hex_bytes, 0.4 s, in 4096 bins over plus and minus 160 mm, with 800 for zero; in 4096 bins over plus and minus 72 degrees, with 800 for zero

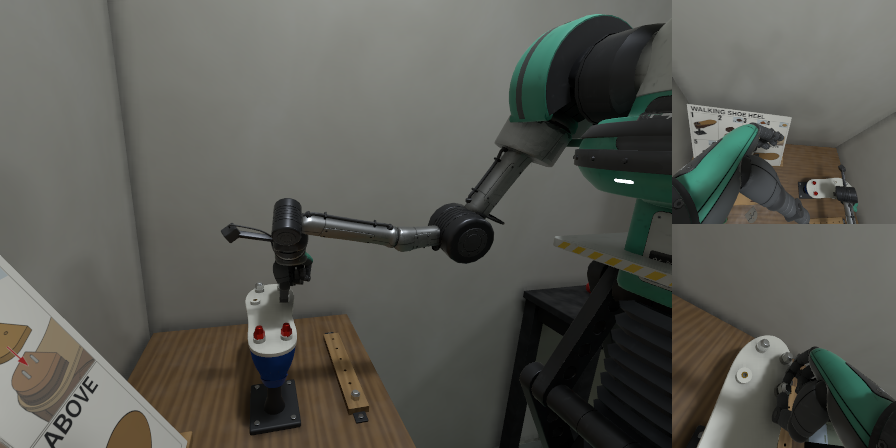R -100 325 638, 0 100 -1, -5 1 100, 4, tips 18 33 106, 18 60 108, 7 45 63, -10 42 56, -22 41 51. L -38 -151 229, -13 68 72, 85 -29 43, 96, tips 15 12 123, 21 -106 124, 4 -106 125, -13 -107 122, -28 -104 102. Base. Camera 494, 1 24 97, 100 -2 0

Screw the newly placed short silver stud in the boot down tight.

8018057FB804805787F087F47918317EC87F8397F97F380B8037F3803800800800800800800800800800000800800800800800800800800800800800800800800800800800800
